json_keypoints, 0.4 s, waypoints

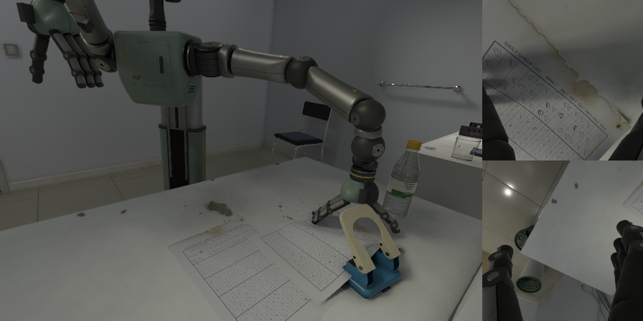R 554 80 1174, 0 0 -100, 0 100 0, 126, tips 0 -75 145, 23 74 147, 0 74 147, -23 74 147. L 350 776 812, 2 4 -100, 3 100 4, 126, tips 0 103 125, 23 -103 128, 0 -101 129, -23 -103 128. Camera 997 614 1206, -91 -24 -34, -27 96 5
{"right": {"points": [554.6, 79.9, 1294.4, 554.3, 6.6, 1174.6, 554.4, 152.7, 1174.2], "thumb": [0.0, -75.3, 145.1], "index": [23.0, 73.6, 146.7], "middle": [0.0, 73.6, 146.7], "ring": [-23.0, 73.6, 146.7]}, "left": {"points": [347.3, 771.7, 932.2, 352.2, 849.3, 815.2, 347.4, 703.4, 809.5], "thumb": [0.0, 102.8, 124.5], "index": [23.0, -103.4, 128.2], "middle": [0.0, -101.3, 129.3], "ring": [-23.0, -102.6, 128.3]}}

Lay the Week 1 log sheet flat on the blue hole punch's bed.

{"right": {"points": [554.8, 80.7, 1294.3, 554.5, 7.2, 1174.6, 554.6, 153.3, 1174.0]}, "left": {"points": [341.7, 746.5, 929.7, 338.8, 826.1, 814.0, 348.4, 680.5, 805.9], "thumb": [0.0, 103.0, 124.4], "index": [23.0, -109.3, 116.9], "middle": [0.0, -103.3, 127.2], "ring": [-23.0, -101.5, 128.5]}}
